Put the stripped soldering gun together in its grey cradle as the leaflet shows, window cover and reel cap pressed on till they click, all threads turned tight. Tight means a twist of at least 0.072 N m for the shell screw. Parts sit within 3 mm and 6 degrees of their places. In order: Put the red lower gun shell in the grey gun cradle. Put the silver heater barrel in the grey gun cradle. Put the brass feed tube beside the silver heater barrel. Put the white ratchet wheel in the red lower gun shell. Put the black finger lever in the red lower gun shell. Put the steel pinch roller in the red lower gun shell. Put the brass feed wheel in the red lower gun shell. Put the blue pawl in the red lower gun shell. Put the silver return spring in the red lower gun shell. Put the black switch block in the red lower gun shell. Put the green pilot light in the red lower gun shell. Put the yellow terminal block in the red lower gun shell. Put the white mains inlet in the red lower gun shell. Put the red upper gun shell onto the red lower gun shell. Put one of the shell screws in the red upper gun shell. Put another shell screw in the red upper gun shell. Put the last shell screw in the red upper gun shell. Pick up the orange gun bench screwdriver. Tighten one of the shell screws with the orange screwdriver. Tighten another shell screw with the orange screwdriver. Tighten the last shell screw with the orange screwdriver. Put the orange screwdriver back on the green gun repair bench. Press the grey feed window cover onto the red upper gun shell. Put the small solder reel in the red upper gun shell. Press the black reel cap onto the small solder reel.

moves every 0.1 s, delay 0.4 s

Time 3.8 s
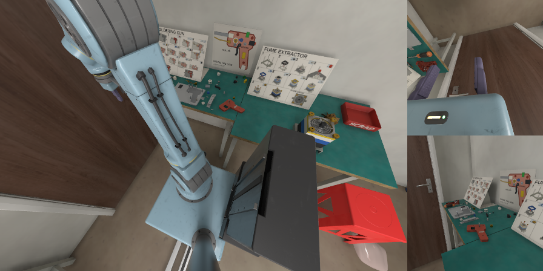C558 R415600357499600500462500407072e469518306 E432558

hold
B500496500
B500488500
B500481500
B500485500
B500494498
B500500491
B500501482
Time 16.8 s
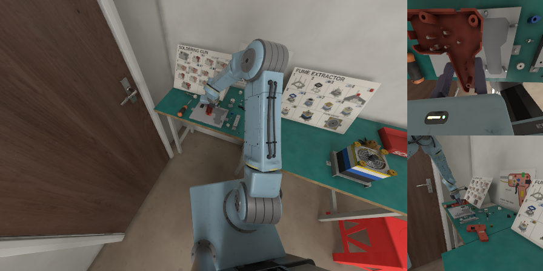C555 R521652410507594534598500479039e544547342 E491555

R500505500
hold
R500501500
hold
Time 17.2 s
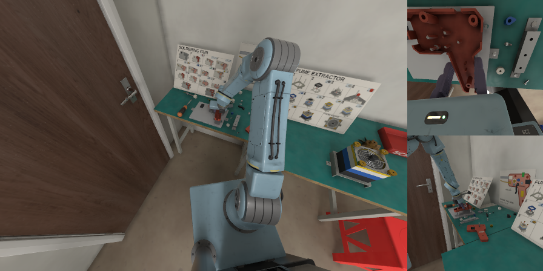C555 R529658407506594534598501482039e546548343 E491555

hold
hold
hold
hold
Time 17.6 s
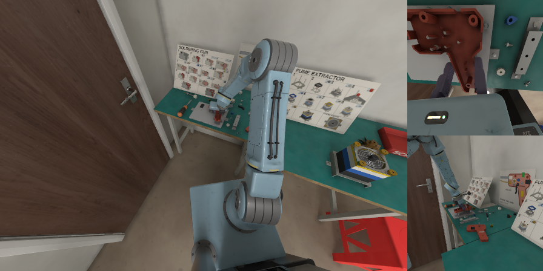C555 R529659407506594534598500482039e546548343 E491555

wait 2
R501501500500500499500
hold
R500502500
R500502500
R500503500
R500503500
R500504500
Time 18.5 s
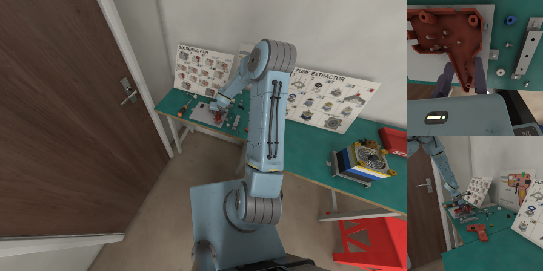C555 R530660407507594534598499481039e545548344 E491555

R500505500
R500505500
R499505500
R500506500
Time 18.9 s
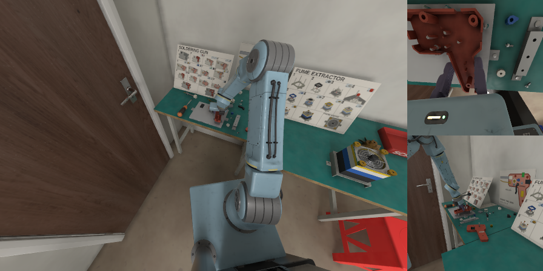C555 R530661407507594534598500482039e544549344 E491555

R500506500
R500506499
R500505499
R500504500
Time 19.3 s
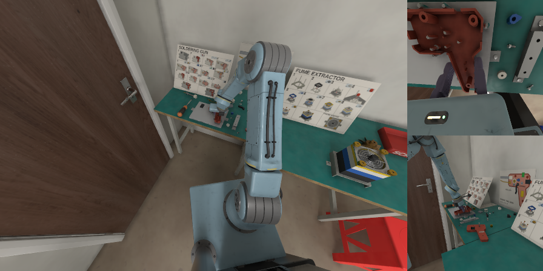C555 R529663407507594534598500482039e543551346 E491555

R500502500
R500501500
hold
hold
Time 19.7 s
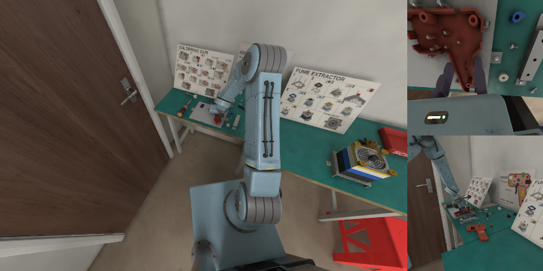C555 R530666407507594534598500481039e541552347 E491555

R500500500500500500510
R500500500500500500504
hold
hold
R500499500
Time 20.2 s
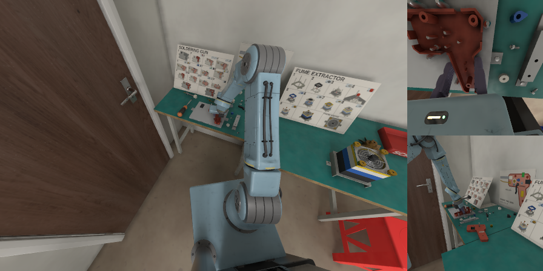C555 R529666407507594534598500481041e541552347 E491555

R501498500
R501493500
R501487500
R497484505501501500500
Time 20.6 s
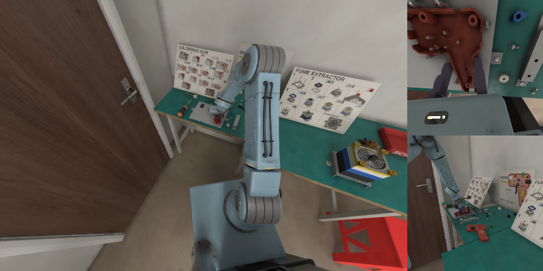C555 R529666407507594534598500481043e541552347 E491555

R490485513502503499500
R480488525504505498486
R470494536505507497500
R464499543506509497500
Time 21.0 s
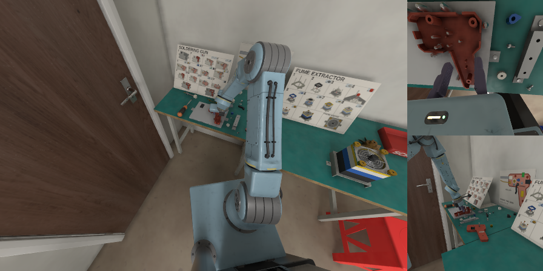C555 R529662408507593535598500481043e543550345 E491555

R462500546507510497500
R462499546508509496500
R463499546508509496500
R464500544508508497500
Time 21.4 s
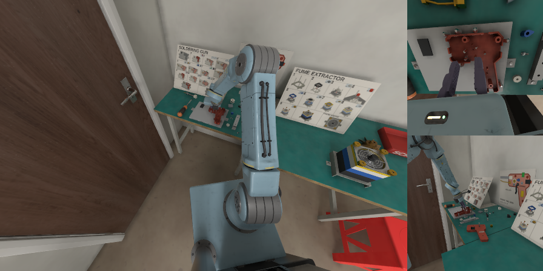C555 R518658422514591540596498471029e534555349 E491555

R466500541508507498500
R470499537508507498500
R474500533507506498500
R478502528505505498500
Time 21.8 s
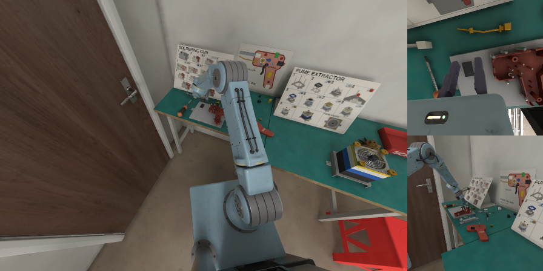C555 R502658442524585547591498458029e519570356 E491555

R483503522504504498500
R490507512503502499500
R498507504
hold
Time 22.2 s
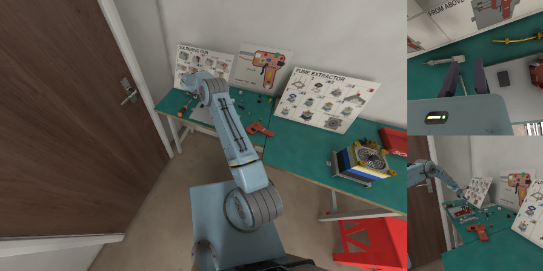C555 R490657456531580552586500449029e507589361 E491555

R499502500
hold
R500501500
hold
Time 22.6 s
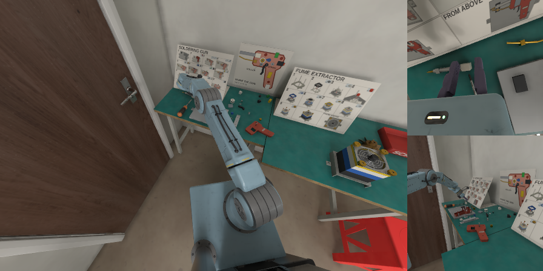C555 R488660459532578553585500447029e505597362 E491555

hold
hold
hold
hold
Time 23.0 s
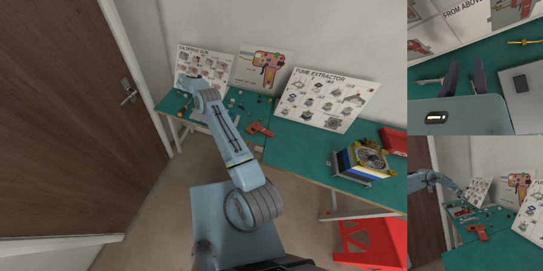C555 R488660459532578553585500448029e505597362 E491555

R501497494500508505500
R501495488499516510500
R501496484499523514500
R501500481499528517496
R501501480498530518500
R501500480498531518500
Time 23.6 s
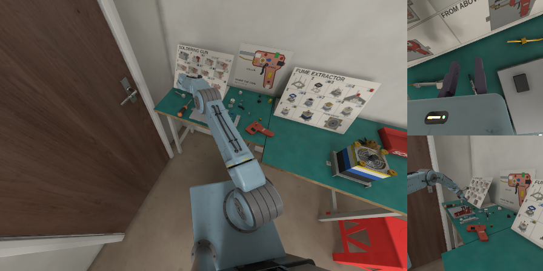C555 R488659457532580550581505441029e505595361 E491555

R501500481498531517500
R500501482498531516500
R499501484497531515500
R499501484497531515500
